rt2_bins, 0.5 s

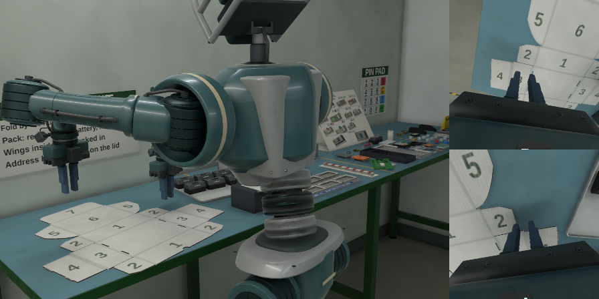R 527 -200 848, 0 0 -100, 1 -100 0, 19. L 519 172 971, 0 0 -100, 1 -100 0, 18. Base. Camera -562 891 1346, 60 -77 -22, -79 -61 -2

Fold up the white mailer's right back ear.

0 128 128 110 128 128 128 255 129 158 50 128 128 128 255 128 128 128
